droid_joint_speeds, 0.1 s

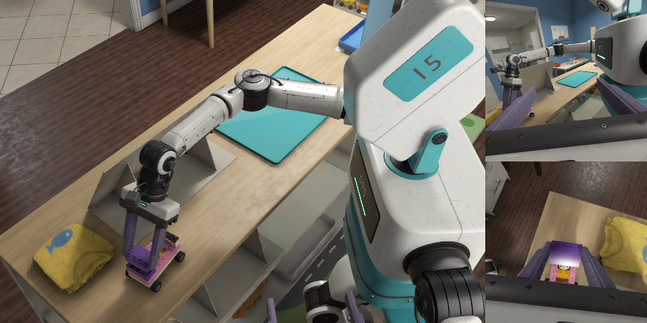R joints 93 18 -93 67 -83 63 -8, 625 -8 111, 24 36 -90, 83 -56 0, 63. L joints -7 46 39 123 -38 89 -47, 281 225 303, 5 -100 -7, -100 -5 0, 128. Torso joints 331. Base. Camera 422 625 1099, -4 -68 -73, -100 5 0

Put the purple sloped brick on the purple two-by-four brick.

[0.00, 0.01, 0.00, 0.00, 0.00, 0.00, -0.01, 0.59, 0.01, 0.01, -0.01, 0.01, 0.00, -0.01, 0.00, 0.00, 0.000, 0.000, 0.000, 0.00]
